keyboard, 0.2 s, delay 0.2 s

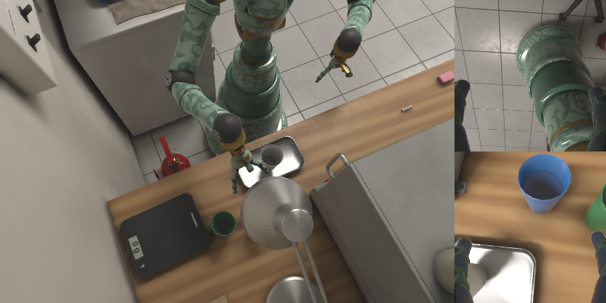R 56 815 210, 34 77 -54, -85 1 -53, 83, tips 0 -50 96, 0 49 96. L 339 924 600, 0 100 0, -92 0 -40, 83, tips 0 50 96, 0 -49 97. Camera 941, -1 94 34, 100 1 0

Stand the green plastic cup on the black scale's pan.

R> a28 f1 s30 e3
